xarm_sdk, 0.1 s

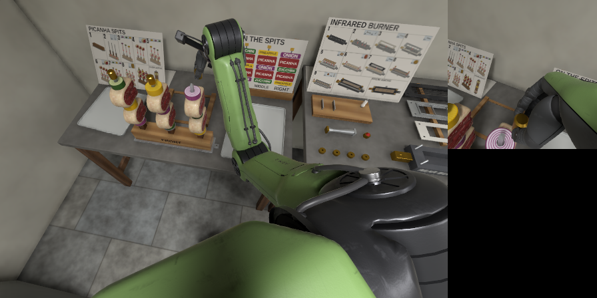R 611 -158 424, 21 33 -92, 86 -51 2, 16, tips 15 31 124, 24 61 125, 6 62 125, -10 43 56. Base. Camera 111 -28 834, 46 -20 -87, -40 -92 0
arm.set_servo_cartesian([610.8, -157.9, 424.5, 178.9, -23.2, 60.0])
arm.set_gripper_position(145)
arm.move_thumb(14.7, 30.5, 123.9)
arm.move_index(23.9, 61.3, 125.0)
arm.move_middle(6.1, 62.5, 125.5)
arm.move_ring(-10.0, 43.2, 55.5)
base.move(0.0, 0.0, 0.0)

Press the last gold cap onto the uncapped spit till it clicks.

arm.set_servo_cartesian([614.8, -135.1, 420.2, 177.7, -21.3, 67.0])
arm.set_gripper_position(17)
arm.move_thumb(15.4, 40.4, 121.1)
arm.move_index(23.0, 56.6, 123.5)
arm.move_middle(5.9, 56.7, 123.3)
arm.move_ring(-10.0, 43.3, 55.4)
